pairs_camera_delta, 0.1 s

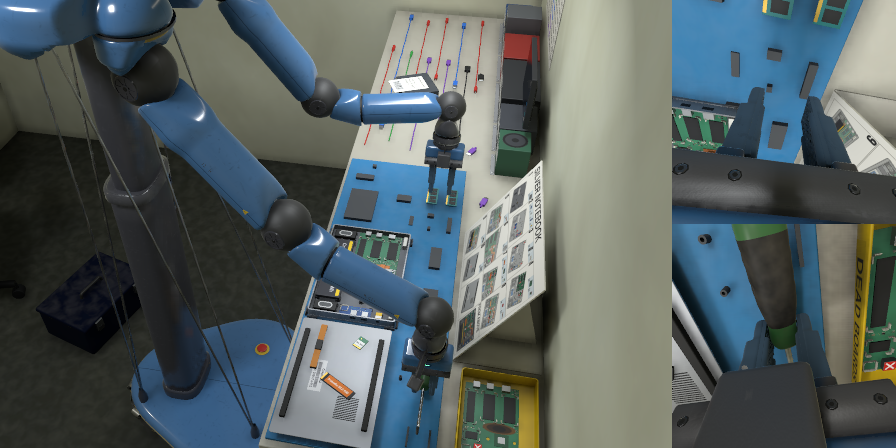R 180 332 1427, 1 72 69, 98 14 -15, 24. L 271 -94 1807, -4 85 52, 98 13 -15, 36. Base. Camera 1259, -1 -74 -67

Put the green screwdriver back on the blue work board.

R: position x=+2 y=+5 z=-2 rotation rx=-1.5 ry=+0.3 rz=-0.1 grip=-10 | L: position x=+30 y=-17 z=+43 rotation rx=+5.8 ry=+1.1 rz=-1.4 | base forward=+0 left=+0 turn_left=+0.0
